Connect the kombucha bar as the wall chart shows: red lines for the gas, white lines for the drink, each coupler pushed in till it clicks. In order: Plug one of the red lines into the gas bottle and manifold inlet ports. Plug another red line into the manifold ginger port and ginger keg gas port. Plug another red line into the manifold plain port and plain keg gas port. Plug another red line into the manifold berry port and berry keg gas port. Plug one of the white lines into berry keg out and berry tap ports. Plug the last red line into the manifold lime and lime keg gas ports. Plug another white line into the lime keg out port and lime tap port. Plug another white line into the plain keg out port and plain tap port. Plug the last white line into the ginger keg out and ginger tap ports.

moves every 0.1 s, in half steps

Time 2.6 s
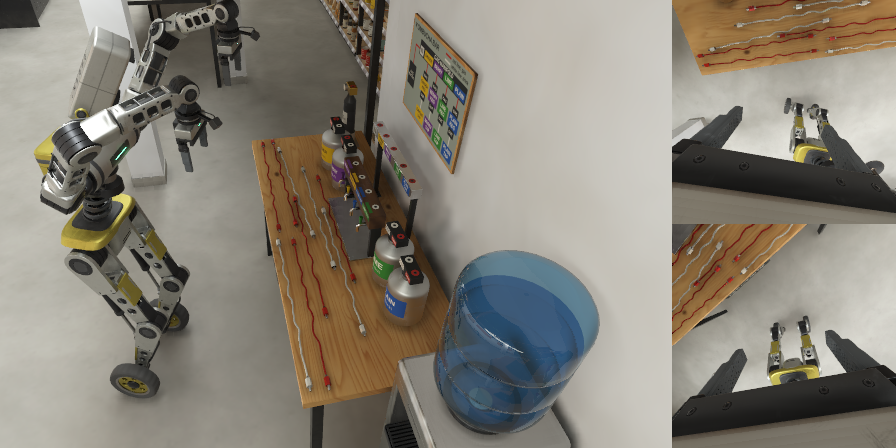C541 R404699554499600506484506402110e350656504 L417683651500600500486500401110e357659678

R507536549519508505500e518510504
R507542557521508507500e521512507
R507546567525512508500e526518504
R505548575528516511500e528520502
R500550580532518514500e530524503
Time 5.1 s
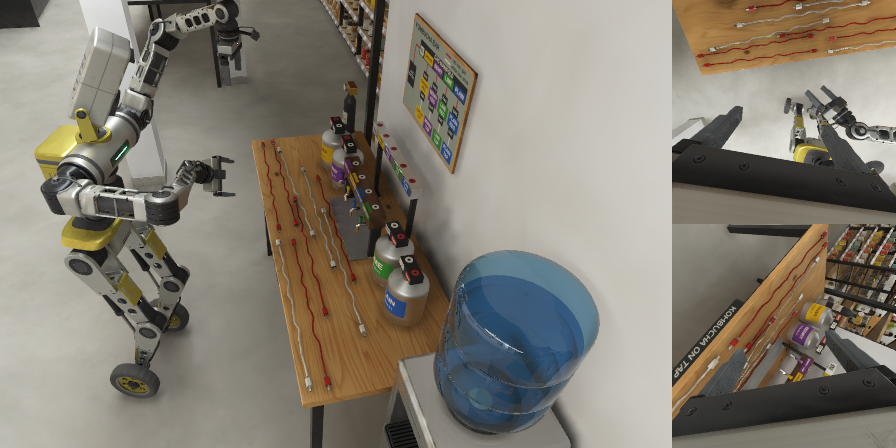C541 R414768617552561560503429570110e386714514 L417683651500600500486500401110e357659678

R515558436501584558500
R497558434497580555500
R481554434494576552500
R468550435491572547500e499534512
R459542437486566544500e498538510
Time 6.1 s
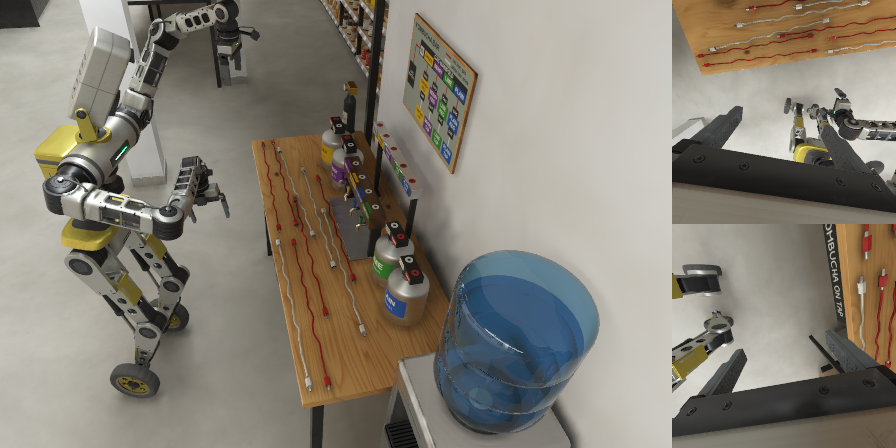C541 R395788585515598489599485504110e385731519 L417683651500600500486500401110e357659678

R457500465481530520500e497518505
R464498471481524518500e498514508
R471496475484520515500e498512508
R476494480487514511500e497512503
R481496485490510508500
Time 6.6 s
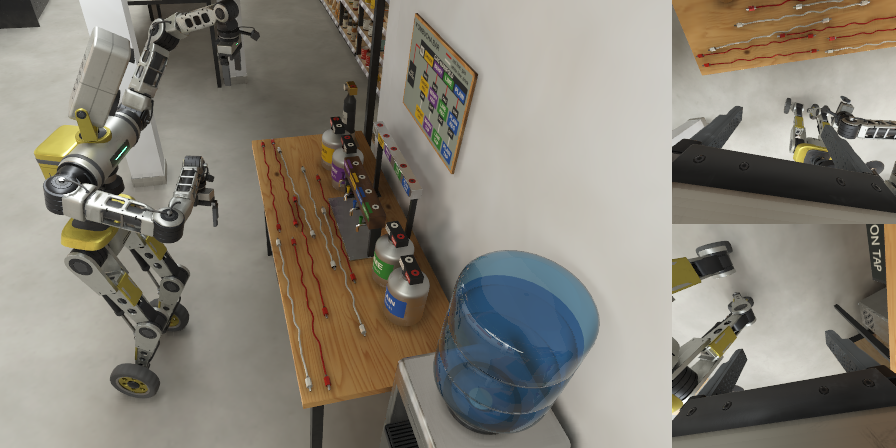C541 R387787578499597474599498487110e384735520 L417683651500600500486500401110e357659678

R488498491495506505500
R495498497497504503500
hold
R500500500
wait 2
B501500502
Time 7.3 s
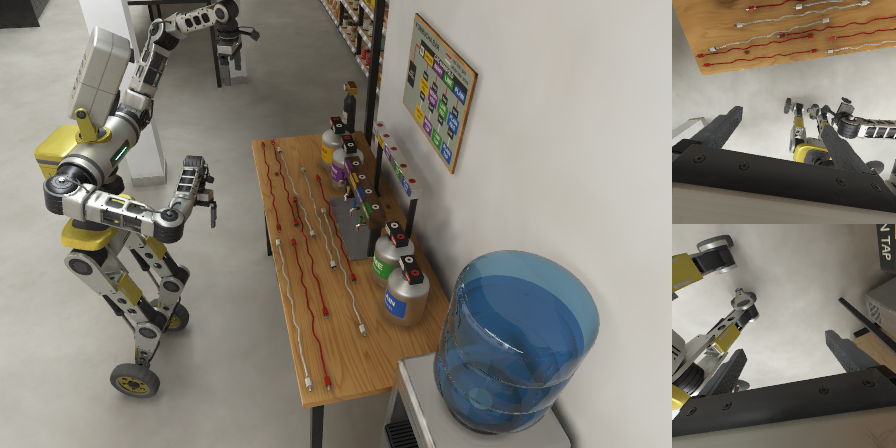C541 R386786577495596471599500483110e384736521 L417683651500600500486500401110e357659678

B508500511
R500500500 B519500527
L503502503 B530501543
B538502555
R501500502 B544503563
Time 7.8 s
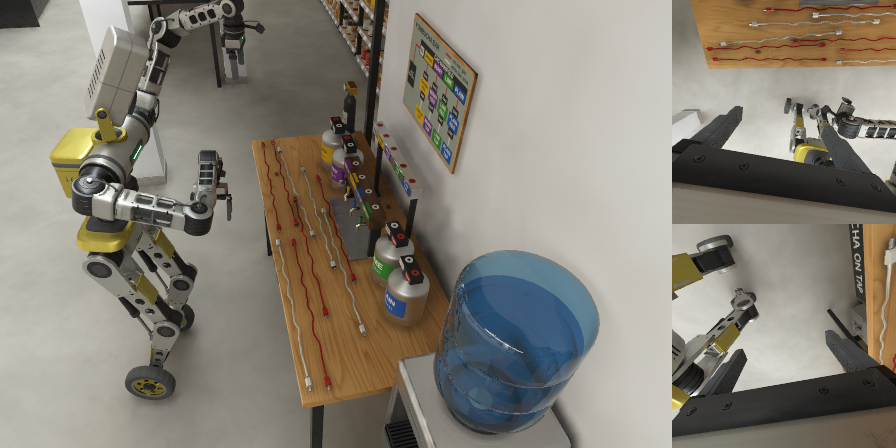C541 R400786587499596471600500497110e403736529 L420683665500600500500500400110e357659682

B546503566
R500500502500498500500 B545503565
B540502558
B532501548
B522501534
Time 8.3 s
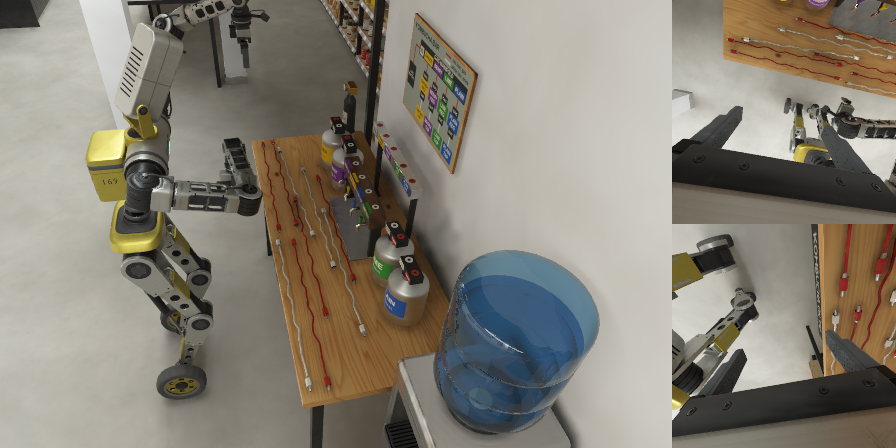C541 R419786607506596471598500520110e436736552 L422683687500600500522500402110e357659690

R499500498 B511501517
B507500504
R499500498500502500500 L499498496 B513500498
R502500499 B526500497
B540500498
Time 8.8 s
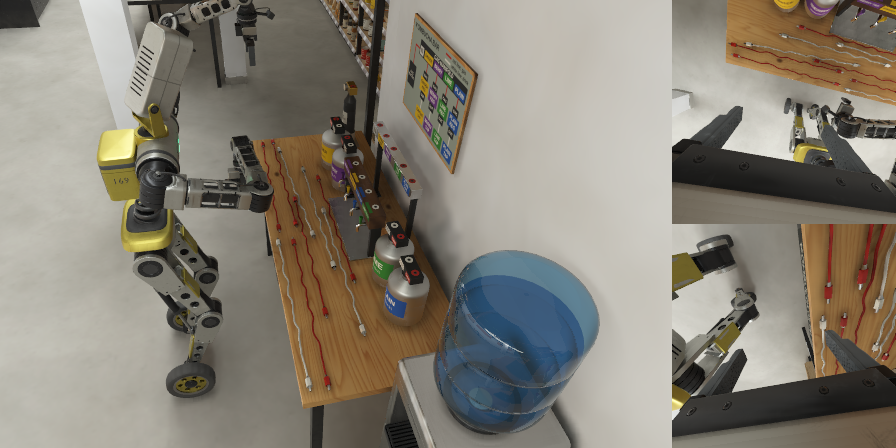C541 R428786609506596471598500521110e446736557 L430683690501600500523500403110e363659692

B550500498
B557500498
B561499497
B561499497
B558500497
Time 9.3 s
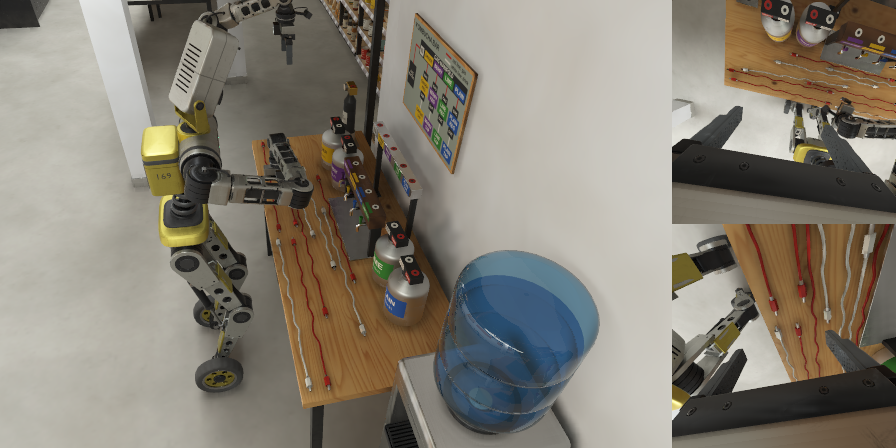C541 R457786615505596471598500520110e476736562 L459683696500600500522500402110e394659699

B552500497
B543500498
B531500499
B518500499
hold
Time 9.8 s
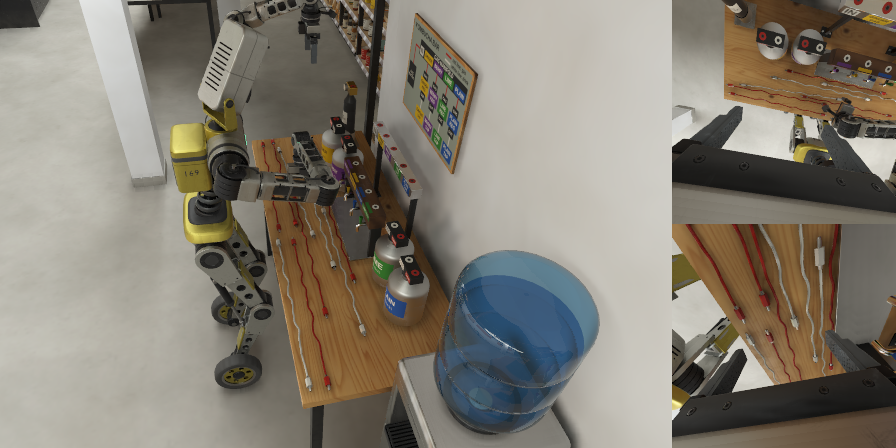C541 R478786620505596471598501519110e496736566 L481683700500600500521500402110e415659704

hold
hold
hold
hold
hold
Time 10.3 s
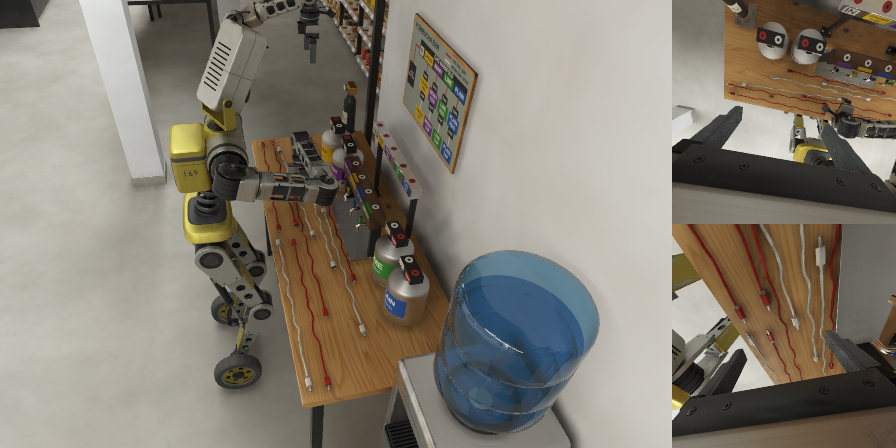C541 R477786619505596471598500519110e496736566 L480683700500600500521500402110e415659704

hold
R498502500500500500460 L495510505500504500460
R494504499500500500460e501492502 L487522513501508502460
R490506500500500500460e503484503 L476538525501516502460
R486508497500500500460e503486503 L468554533501522502460
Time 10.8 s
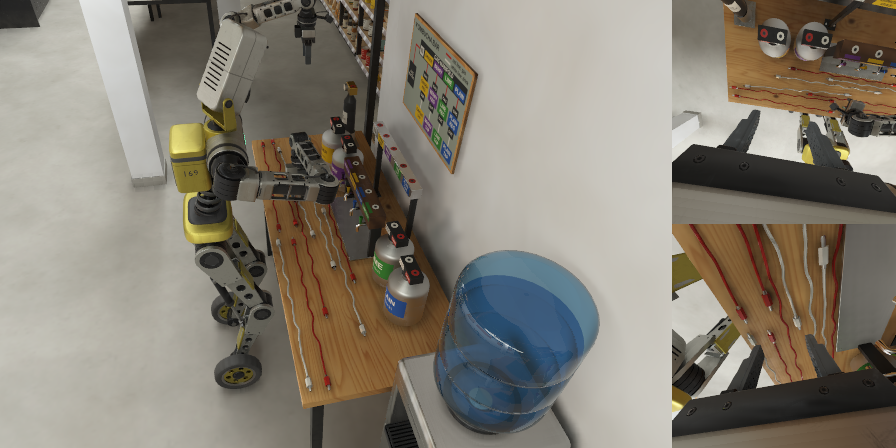C541 R476787619505596471598500519044e496734567 L477690704499600501512501401050e412662707

R482512496500500500471e501492502 L459568542503528505464
R480514497e501494504 L452576548504532507500e450538538
R480514497e501494506 L451580550504534507500e443528526
R479514495e501494504 L449580550504534507500e442524519
R479514495e501494504 L449580550504534507500e444528518
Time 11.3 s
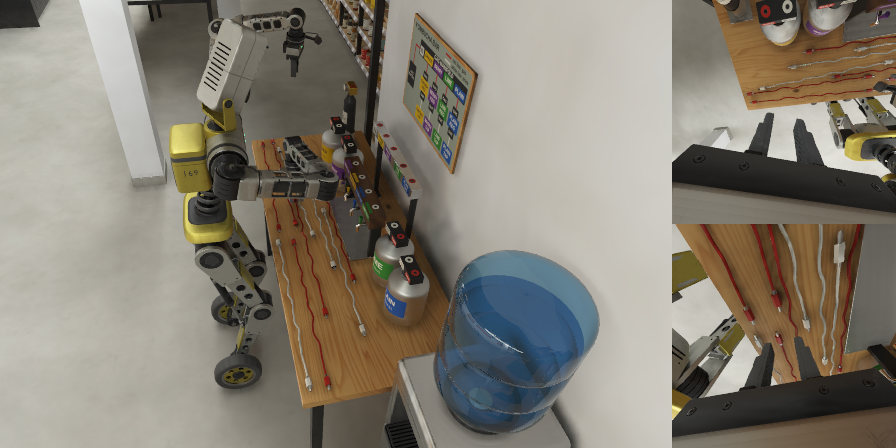C541 R470791618506596471598500519029e496732568 L463711717494600506481505402029e398671717

R481514495e501494506 L451580552503534507500e449544523
R481514495e501494506 L451580552503534505500e451550524
R480514497e498494508 L451580550505532505500e451544515
R479514495e498500508 L449580550504532507500e453540509
R479516495 L451580550504534507500e455542508
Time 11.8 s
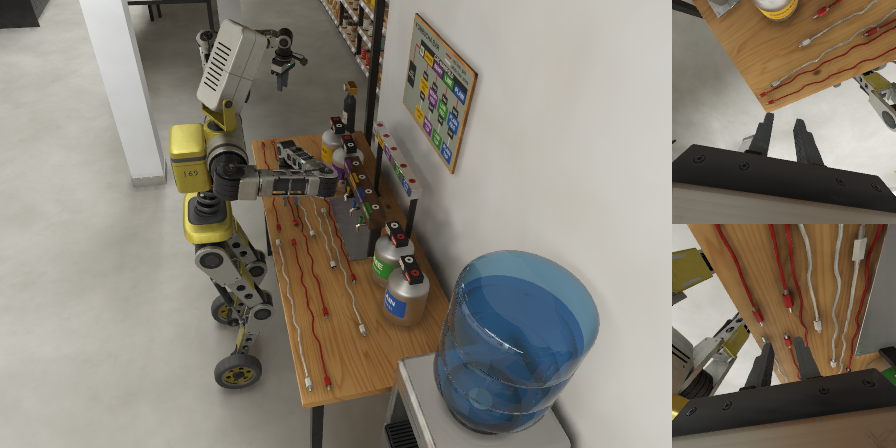C541 R464795617506596471598500519029e496731570 L450734731492599511451506413029e384684722

R481516495 L451580550504534507500e454532502
R481514495 L451580550504534507500e459516492
R479514495 L449580550504532507500e464500486
R478514497 L449580550504532507500
R480514497 L451580550505534505500
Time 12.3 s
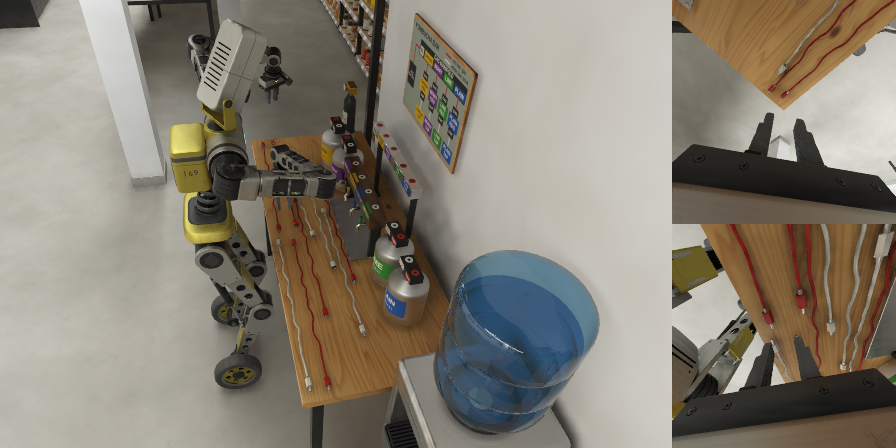C541 R459799616505596471598500519029e495734572 L437756745491598518425505434029e373688720

R482514496 L454580549505534505500
R482514496 L457580543505530505500
R484514496 L465582537505528505500
R488516497 L473582529503526505500
R492516498 L480584522503524505500
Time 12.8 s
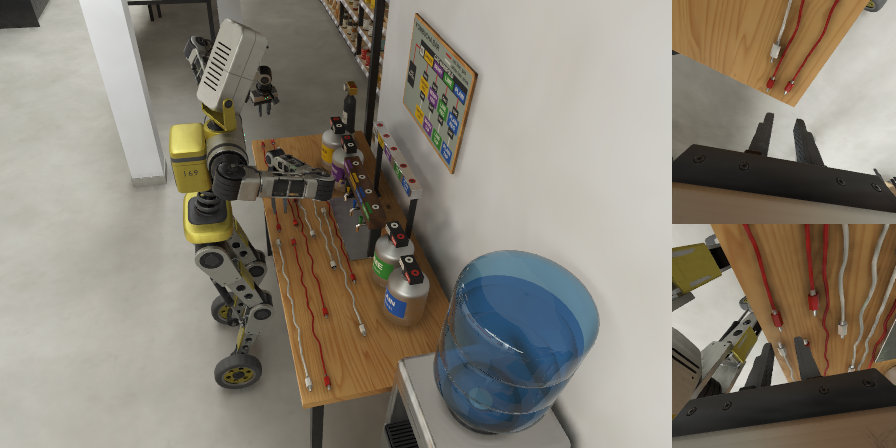C541 R455803615505596471598500519029e493737573 L427777755492597523411503455029e372689720

R494514501 L486584517503522503500
R496514501 L489584514503520503500
R496516499 L489582512503520505500
R496514499500498500500 L489580510503518505500
R496512499 L492568508501516502500
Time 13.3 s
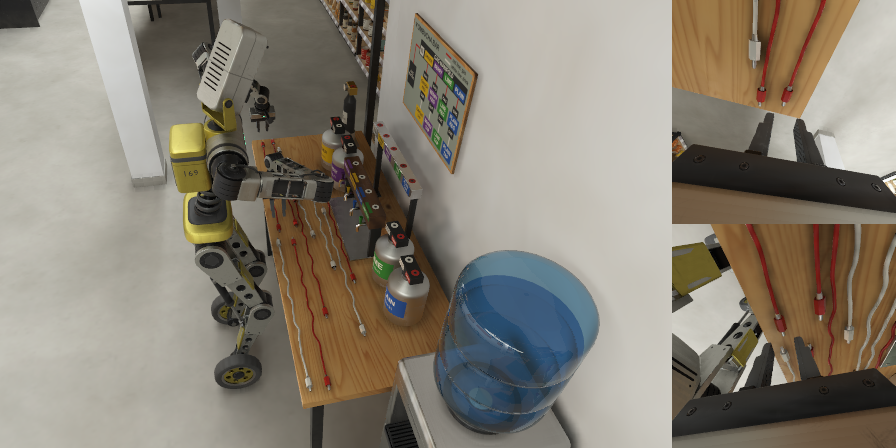C541 R454807615506596471598500519029e492739574 L424800759493596527404500473029e378698725

R496510499 L494554509502514500500
R498508500 L495534505502508500500
R498506500 L498518501502504500500
L500508502
hold
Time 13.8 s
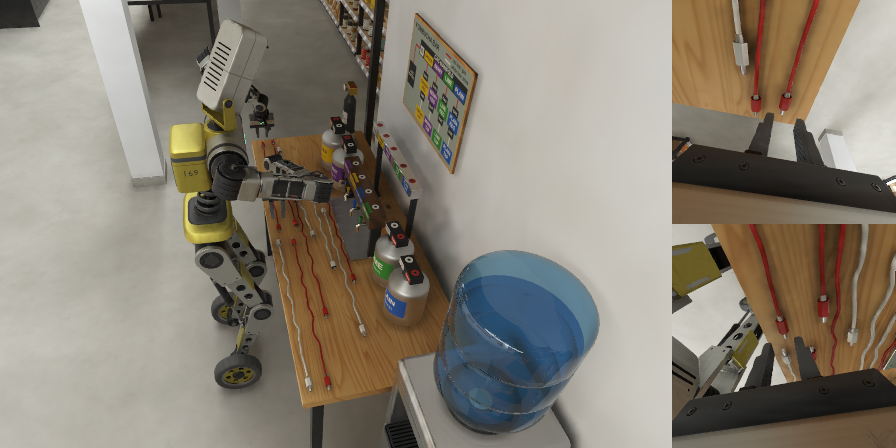C541 R453809614506596471598500520029e492741574 L423809760494596529402500481029e381702727

hold
hold
R500512498 L500510500
R500524498 L502522500
R500538500 L502540500
R498548500 L500548502500498500500
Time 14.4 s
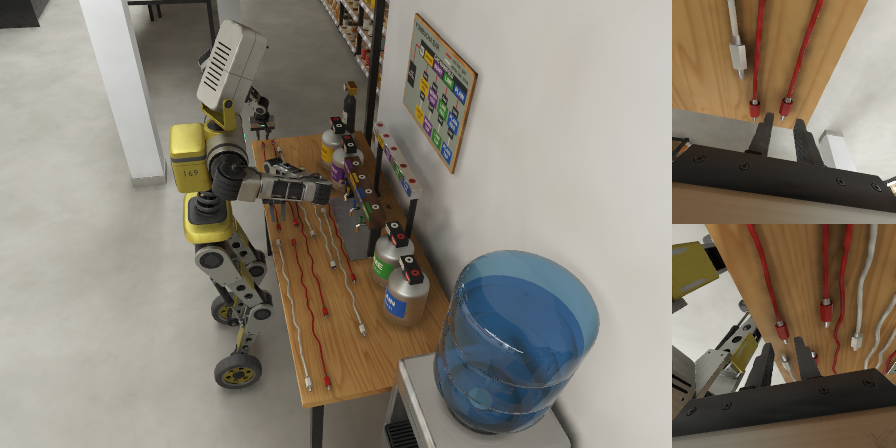C541 R453812614506596471598500520029e491743574 L423812760495596529402500481029e383706728

R498546500 L500546502
R500534500 L500536500
R500522500 L500522500
R500512500 L500512500
R500506500
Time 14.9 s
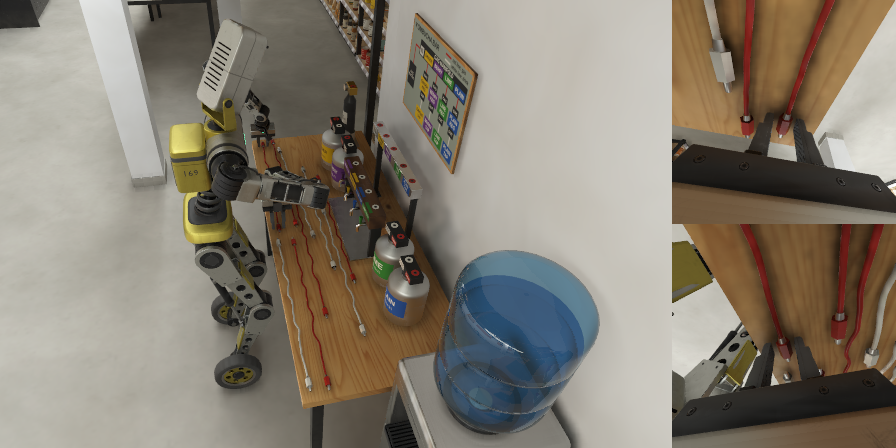C541 R453822614506596471598500520029e489747574 L423822760494596529402500480029e386712729

hold
hold
R500500500500500500471 L500500500500500500471
hold
hold
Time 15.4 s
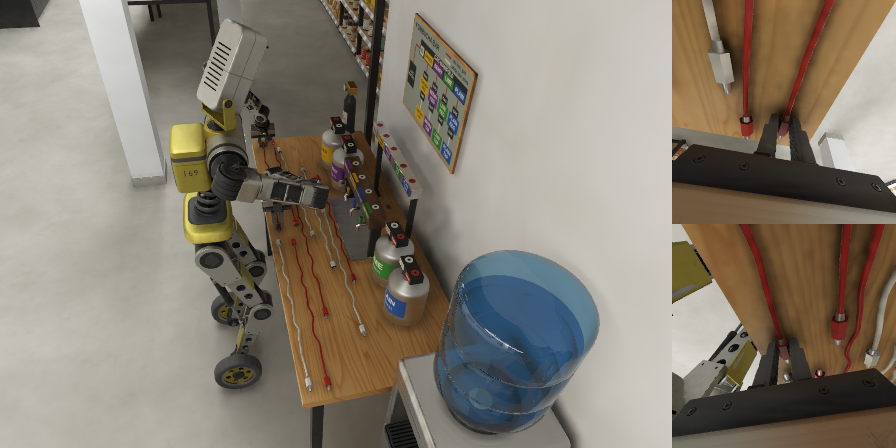C541 R453822614506596471598500520016e489747574 L423822760494596529402500480016e386712730

hold
R500496500 L500496500
R500488500 L500488500
R503474503502500499500 L504474501498498500500
R509460506504500499500 L510460500497496497500
R518450510508502500500 L520448503496492491500
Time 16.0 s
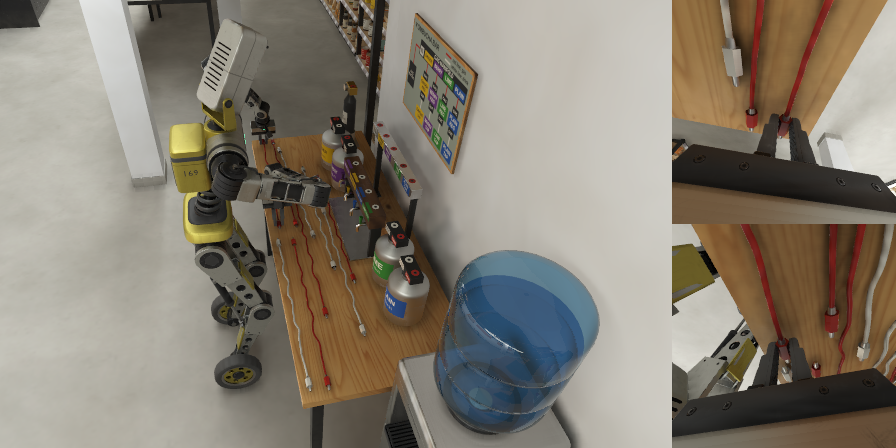C541 R454817615506596473598499520016e490745573 L424817760495596528402501478016e384708729

R529444515515506499500 L531444507493486486500
R541442520519508498500 L543442510490482481500
R550444524523508497500e525456463 L551444512487478478500
R554446525525508498500e522460458 L554446515485476476500
R554446525525508498500 L556446515486476474500
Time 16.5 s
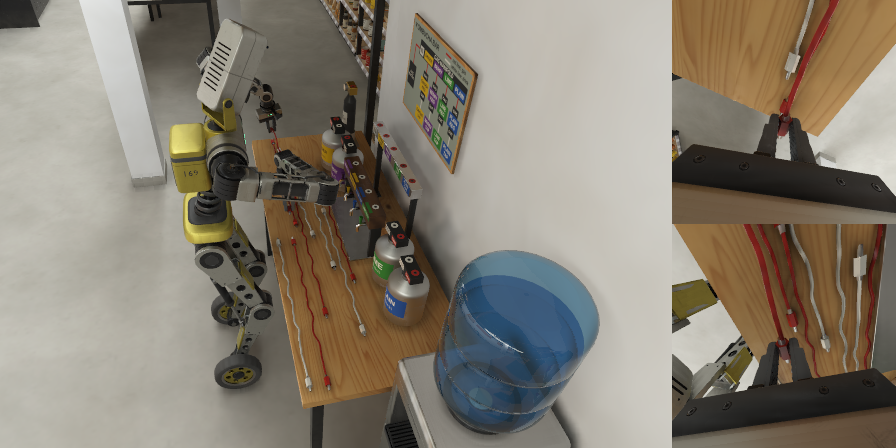C541 R465801620506599491599495513016e497734564 L436801763508598518409515460016e381703727

R555446527525508498500 L556446515487474474500
R555446527525508498500 L556444515487474474500
R556446525525508498500 L556446515486476474500
R554446525528508496500 L556446515486476474500
R555444527528508496500 L558444516487476474500
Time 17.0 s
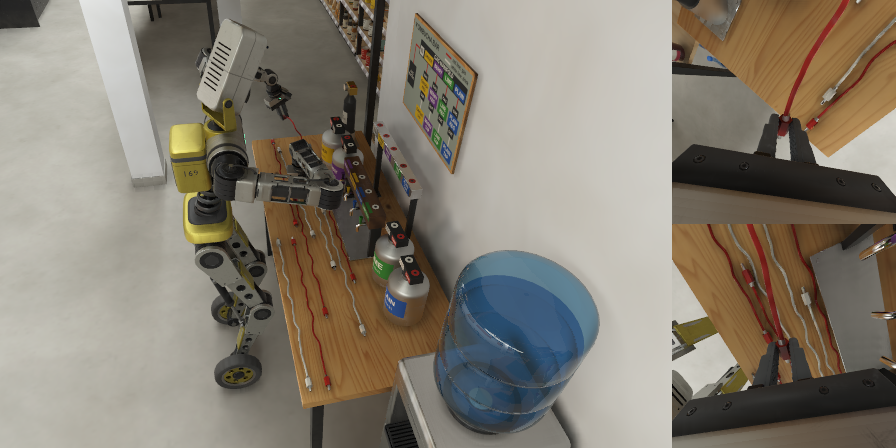C541 R480786628509598515600491503016e500728552 L451786767529595510427529438016e380704727

R555444527525510498500 L558444518487476474500
R556444525525510498500 L556444517487474476500
R556444525525508498500 L556444515486474474500
R555444527526508496500 L556444515486476474500
R555444527528510496500e500488475 L556444515487476474500
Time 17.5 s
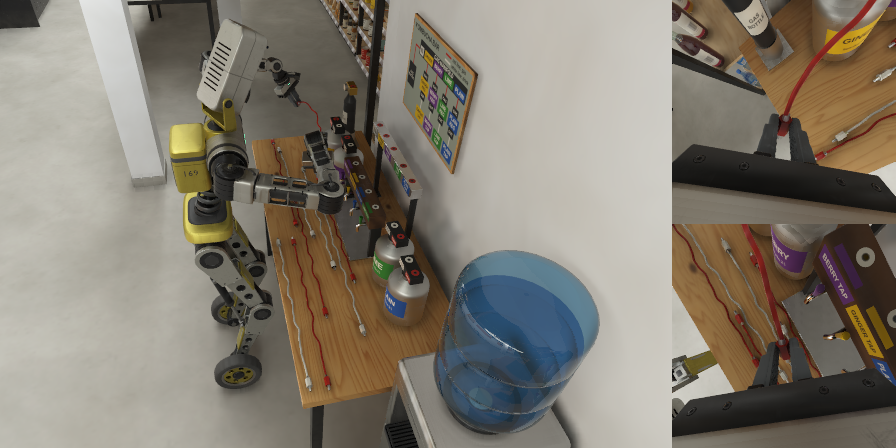C541 R495771635513592537599489492016e500725544 L467770772549587507452534419016e382707728

R555444527527508498500e499490477 L556444513487476474500
R555444527525508498500e499494485 L558444514487476474500
R553446529525508498500e499498494 L558444514487476474500
R553446529528508496500e499496494 L556444513487474474500
R555444529528510496500e499500494 L556444513486474474500
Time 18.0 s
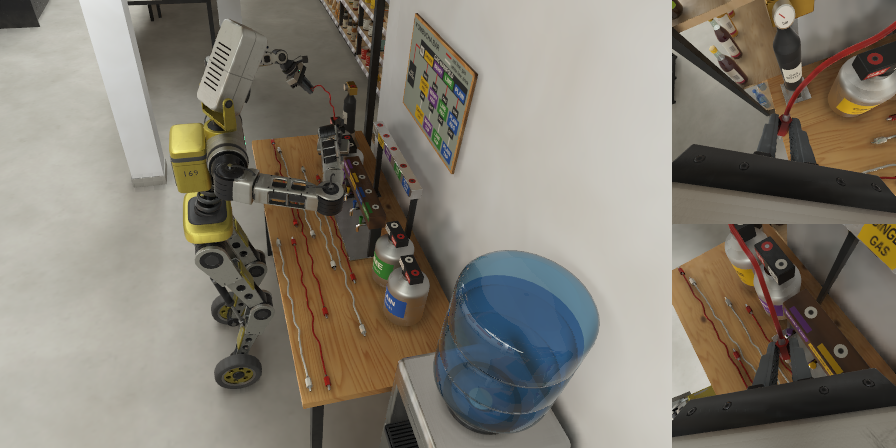C541 R509757642518581556598490483016e500723540 L481756775565575510478532408016e386711730

R555444527527510498500e500504502 L556444513486476474500
R555446529525508498500e500500500 L556444515487476474500
R555444527526508496500e501502506 L556444515487474474500
R553442527528510496500e501502506 L556444513487474474500
R553444527527510498500 L555444513487476474500
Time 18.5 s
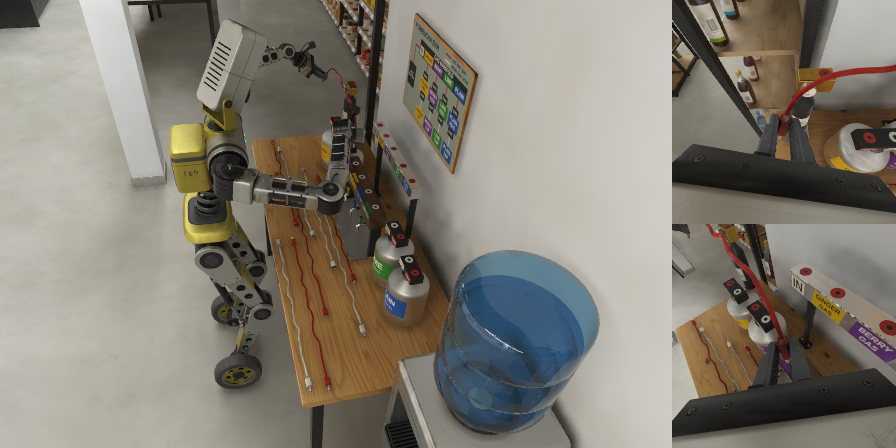C541 R526740651527562573595494471016e500723541 L498739779579558520510519402016e394717731

R555444527525508498500 L554444515487476474500
R553444527526508496500 L554444515486474474500
R554452533526512496500 L554452506487474476500
R551462545524516495500 L555464492493474478500
R547474560522520495500 L556480472498472481500
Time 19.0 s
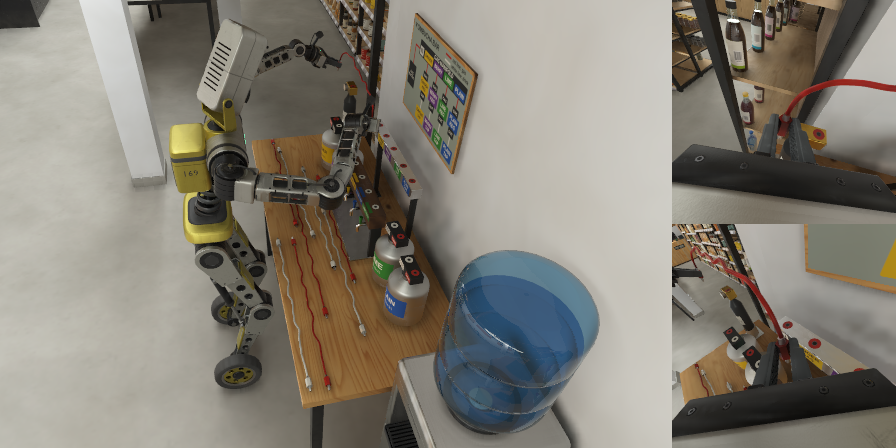C541 R540726660536543583592499460016e500723549 L513726781584542534536504407016e405722731

R546490574518524494500 L556496454500470484500e525508498
R541502579514526493500 L552504444504472484500e528512496
R534508574512524493500 L546508445505476487500e539526493
R525506559508520494500 L535510455504482491500e537526492
R516506539505514497500 L523506471503486495500
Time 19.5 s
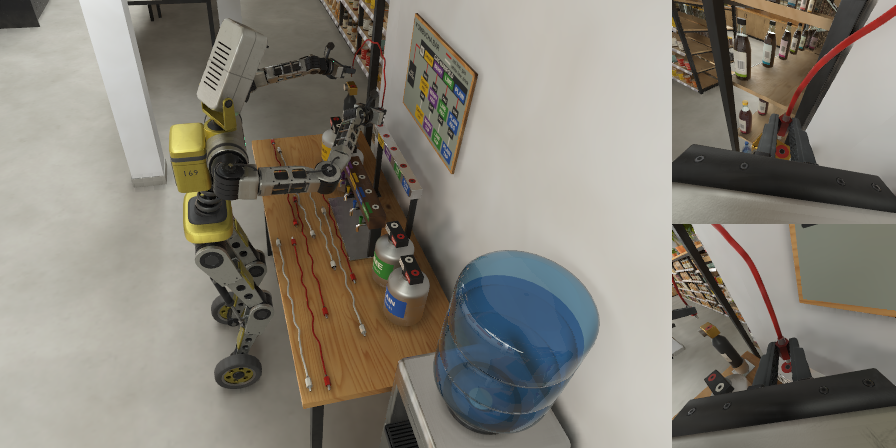C541 R551726680555531578582500442016e497725571 L527727768578531554557500418016e414727730

R507502522502508499500 L512500484501492496500
hold
hold
hold
hold
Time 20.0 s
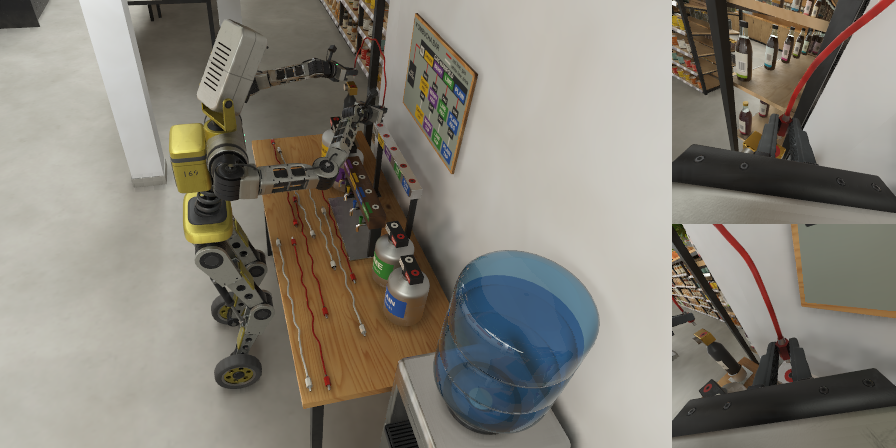C541 R552726682558529576579500439016e495726575 L528727766577529557560500420016e416728729

hold
R498508500 L498508500
R498516500502500500500 L498516501500500498500
R500528502 L500526502
R498534501 L500534502500500498500
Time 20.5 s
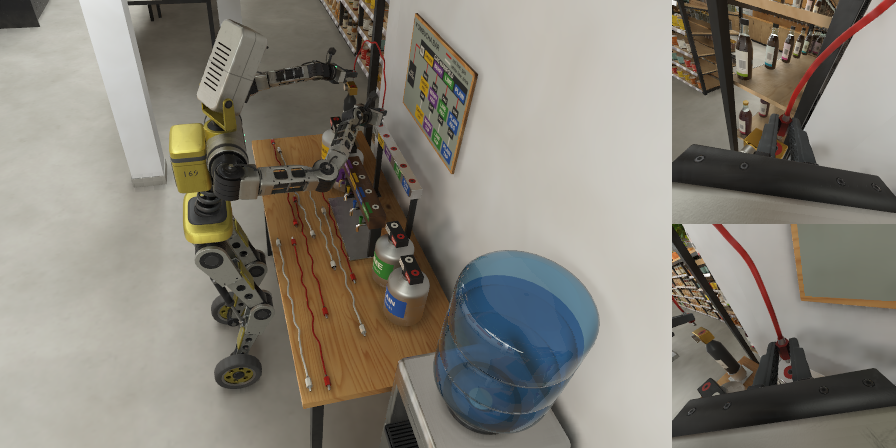C541 R552730682558529576579501439016e495728574 L528730766577529557559499420016e415729729

R498536501500500498500 L498534501
R500530500 L498530501
R500524500 L500524502
R500518500 L500518500
R498514500 L500514498
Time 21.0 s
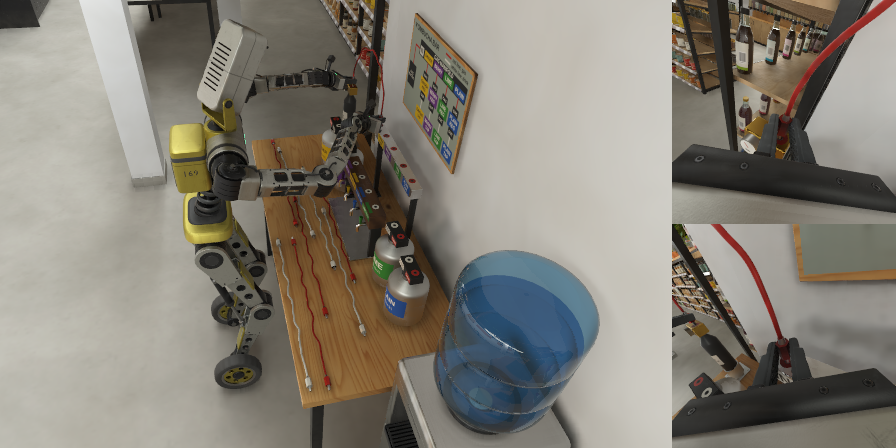C541 R551737683558528576579500439016e494733574 L527737766577528557559499420016e413731729

R500512500 L502512500500498500500
L500510500
R500510500 L502510500500500502500
hold
hold
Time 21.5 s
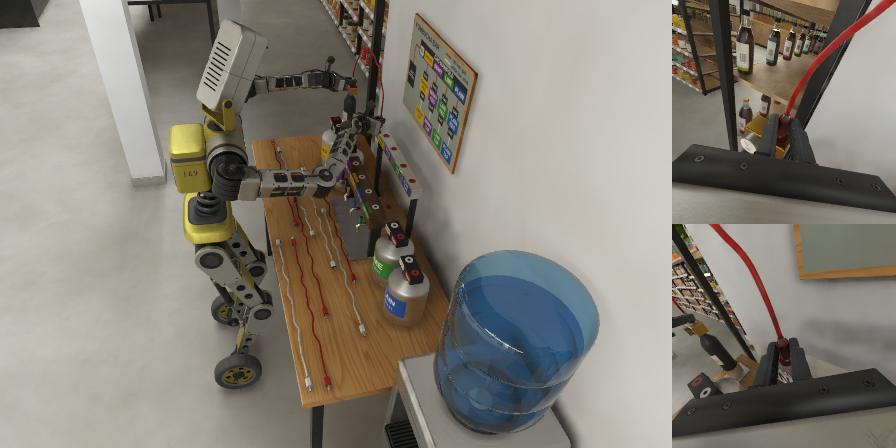C541 R551738683558527576579500439016e494734574 L527738766577527558560499420016e414732729

hold
R500512500 L502516500497500503500
R500520500497500503500 L501526502
R502532500495500505500 L501534502497500505500
R502544500492500506500 L501544502494500509500
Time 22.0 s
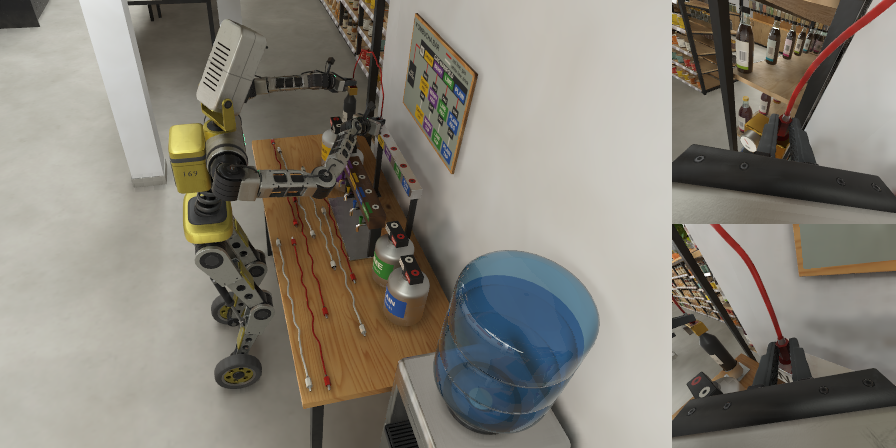C541 R551738683558527577580500439016e494734575 L527739766577527557560499420016e414732729

R502548500490500508500 L503548503
R502540500
R502532500492500506500 L502532500
R500522500495500505500e505494495 L502520500497500505500
R500510498 L502510500499500504500
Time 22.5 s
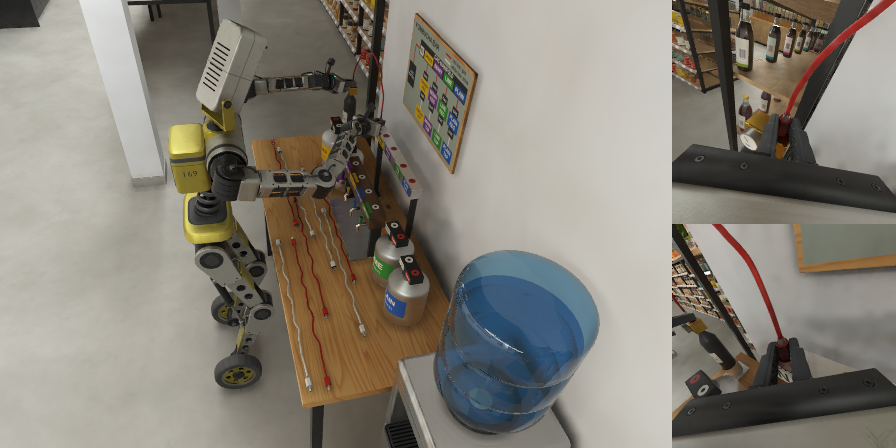C541 R551740683558528577580500440016e494734574 L528741766577528557560499420016e414732729

R500500498497502503500 L502500500500500502500
R500498498 L500498500
hold
R499498498500500500500
hold
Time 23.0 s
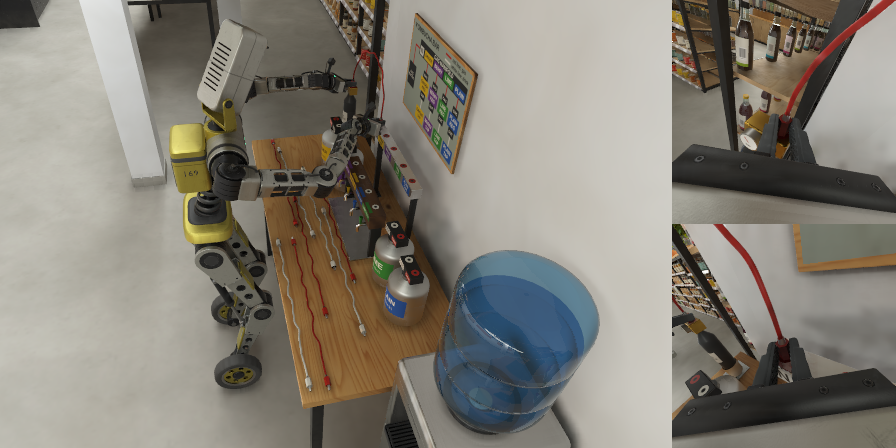C541 R551740683558529576579500439016e494734574 L528741766577529557560499420016e414732729

hold
R499498498500500500513 L500498500500498498513
hold
L500498500500500500500
hold
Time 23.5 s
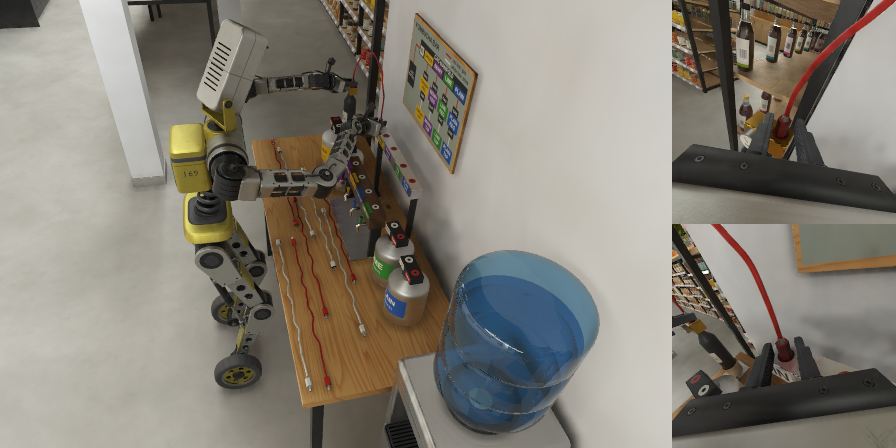C541 R551739682558529576579500439029e494734574 L528740766577528557560499420029e414732729

hold
R495498495 L493498494
R487496485 L482496488
R476494470498498501500 L470492479501502502500
R466494461496498501500 L461490472501504504500
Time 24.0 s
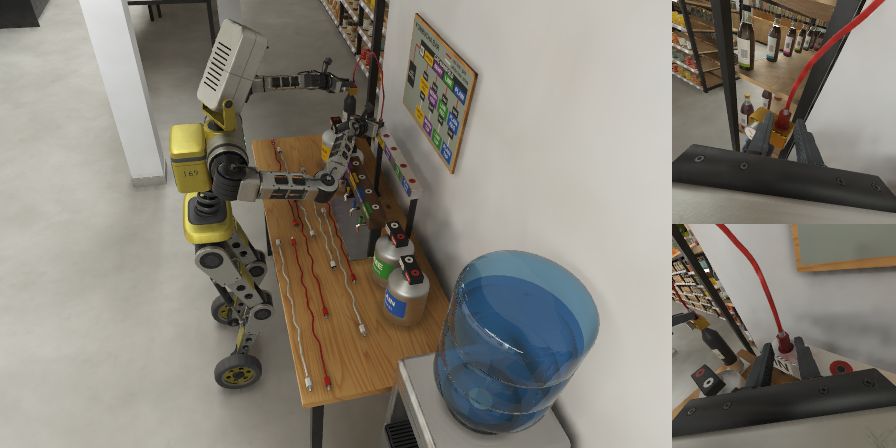C541 R548738678557530576580500440029e495735569 L523739763577529557559501419029e410730730

R459500457491496502500 L458492470502508509500
R456508461487494503500 L459496474505512515500
R454514467483492504500 L465500482508518520500
R455522473478490505500 L473500485509522525500
R457526473474490504500 L476500488508522527500
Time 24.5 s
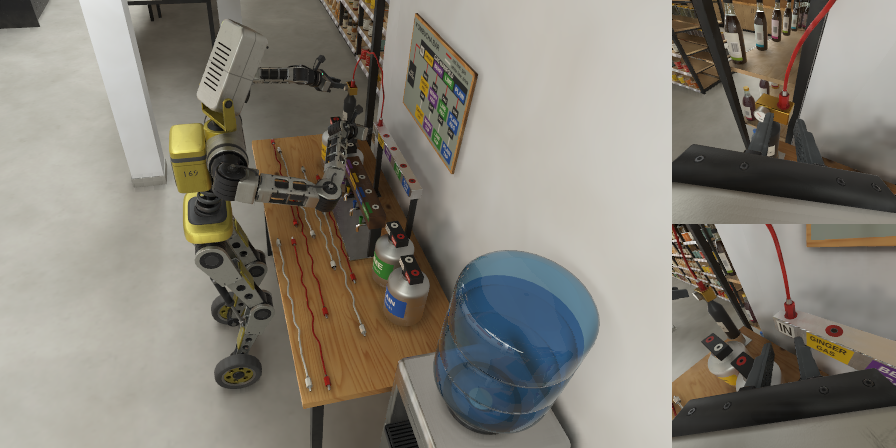C541 R535742668551543574584494446029e498734558 L513738757579539547545515412029e398722731

R457526473474490506500 L478502491510524527500
R455524475476488507500e508472485 L475504492510524527500
R455526475476488507500e506476483 L473506492510524527500
R457528473474490504500 L469512493510524527500
R459532474474490504500 L466522498510522527500
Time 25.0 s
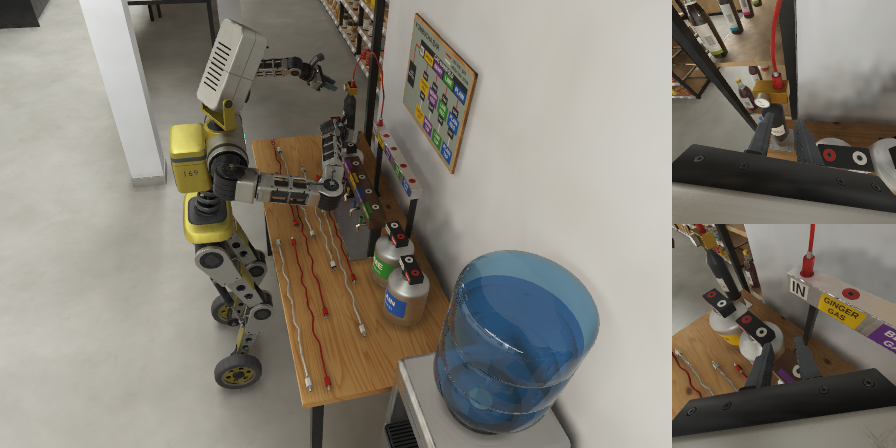C541 R523749661542562566589486457029e499729554 L505740755576555534518532407029e393716731

R459538474476490507500 L461534501508522527500
R459544474476490507500 L454544504508524527500
R461546474474488506500 L452550505510524527500
R461546474474488506500 L449554507510524527500
R459546474476490507500 L449554507510524527500
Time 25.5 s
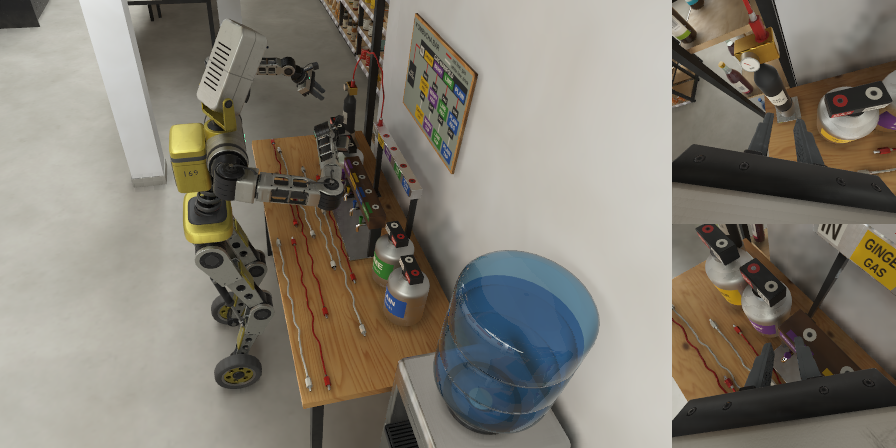C541 R512761653532579553594482470029e500728553 L492753756566571524488541409029e386711729

R459546474476490507500 L449552509510524527500
R461546472474490506500 L447552508510524527500
R459546472474488504500 L447554508510524527500
R459546474476488505500 L447554508510524527500
R461546472476490507500e499498512 L449552509508522527500
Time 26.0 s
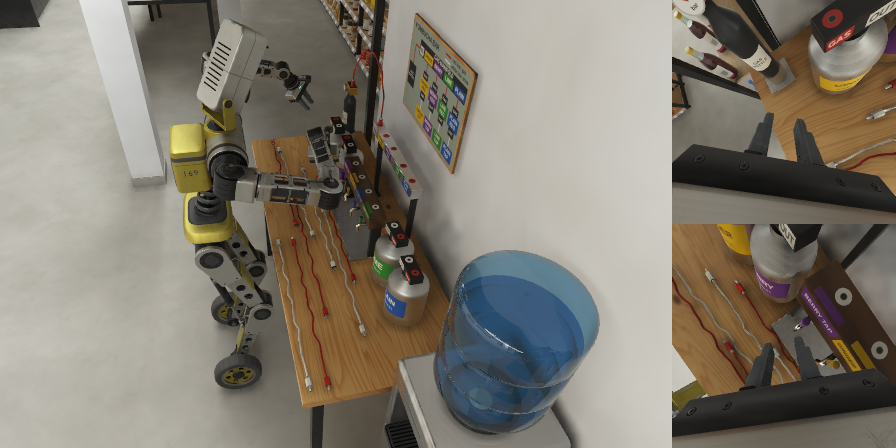C541 R501774646523590536597482485029e499729554 L478768758551584517458542420029e382707728

R461544472474490506500 L449552509508522527500
R461544472474490506500 L446552510510524527500
R459544472476490507500 L446552510511524525500
R460544470476490505500 L447552508510524527500
R459544472474488504500 L446550510510522527500
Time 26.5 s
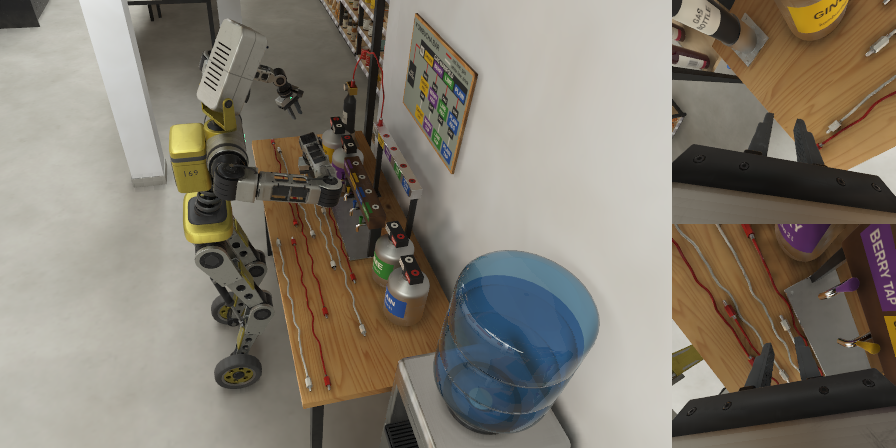C541 R491785638516597518599484497029e499730558 L465780760534593516434536434029e382706728

R461544472474488506500 L446550510510522527500
R464542471476490507500 L446550510510524527500
R462542471476490507500 L446550510508524527500
R462542471474490504500 L448550510511522525500
R461542472474490504500 L448550510511522525500
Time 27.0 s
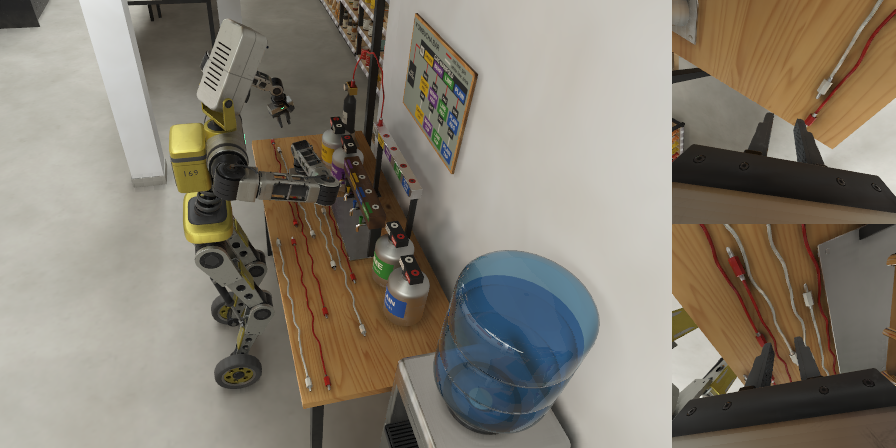C541 R479798630510599493599491512029e497734565 L449796763512597520413520456029e383707728

R461542472476488507500 L448548510510524527500
R462540471476490507500 L448546512510522527500
R465536473478490505500 L452544511509520525500
R470532479483492504500 L459536509508518520500
R481522485487494501500 L470526505505512514500
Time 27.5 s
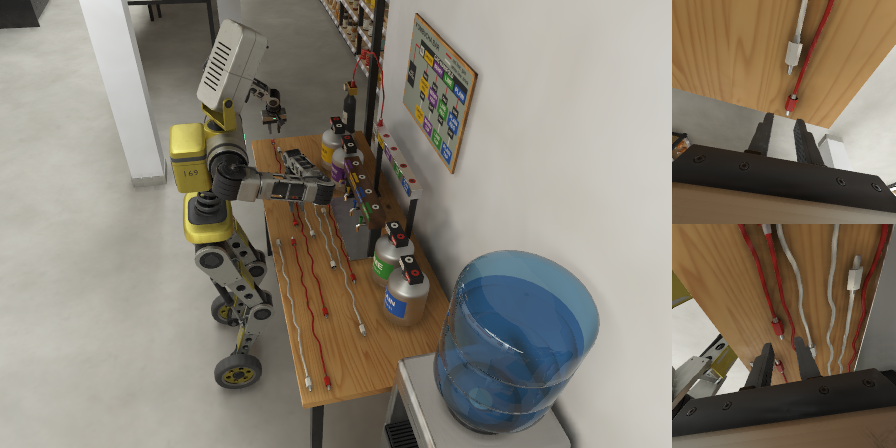C541 R470808623507596474598499522029e493740571 L436807766495596527403502475029e386710729

R488512491491496502500 L483516504502508509500
R495506495
hold
R500500500
hold
R500502500 L500502500
